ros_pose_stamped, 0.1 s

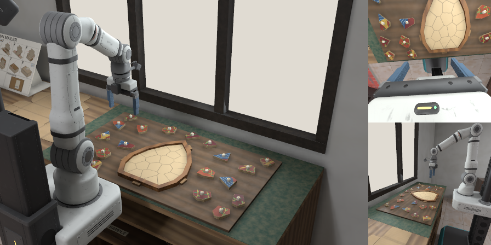R 405 67 1040, 0 0 -100, 0 -100 0, 110. Base. Camera -787 -958 1849, 74 46 -49, 53 -85 0
pose: {position: {x: 0.4050, y: 0.0674, z: 1.0404}, orientation: {x: 1.000, y: 0.000, z: 0.000, w: 0.000}}
gripper: {position: 0.1100}
base: {forward: 0.0000, left: 0.0000, turn_left: 0.000}

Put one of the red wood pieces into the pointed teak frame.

pose: {position: {x: 0.4076, y: 0.0622, z: 1.0402}, orientation: {x: 1.000, y: 0.002, z: 0.000, w: 0.000}}
gripper: {position: 0.0700}
base: {forward: 0.0002, left: 0.0000, turn_left: 0.000}
